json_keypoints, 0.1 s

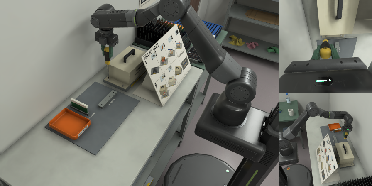R 733 17 200, -1 0 -100, -100 -3 1, 31. Base. Camera 74 901 934, 34 -66 -68, -87 -50 5
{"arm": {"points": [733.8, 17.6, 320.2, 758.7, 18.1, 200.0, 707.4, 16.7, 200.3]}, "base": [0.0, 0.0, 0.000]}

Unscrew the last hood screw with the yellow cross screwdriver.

{"arm": {"points": [734.1, 17.6, 314.9, 754.4, 18.1, 194.8, 712.3, 17.0, 195.0]}}
